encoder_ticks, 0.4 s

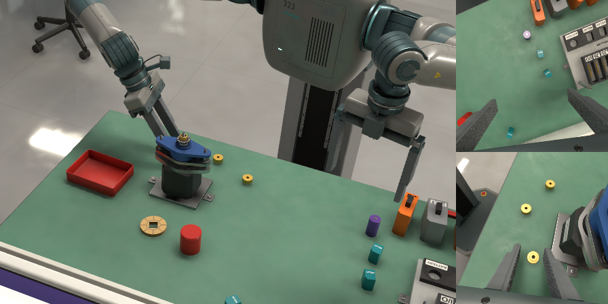R joints 92 51 -97 115 -68 64 -53, 502 -139 57, -17 48 -86, 94 35 1, 42. L joints 119 54 -98 96 108 -103 42, 582 370 265, 0 0 -100, 0 100 0, 128. Torso joints 614. Camera 1545 633 1051, -68 -40 -62, -56 83 8
3091,2623,950,3354,1277,2781,1445,42,3400,2664,930,3137,3279,877,2531,128,614

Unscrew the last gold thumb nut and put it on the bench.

3016,2750,945,3454,1178,2518,1682,42,3397,2665,929,3138,3277,880,2531,128,617
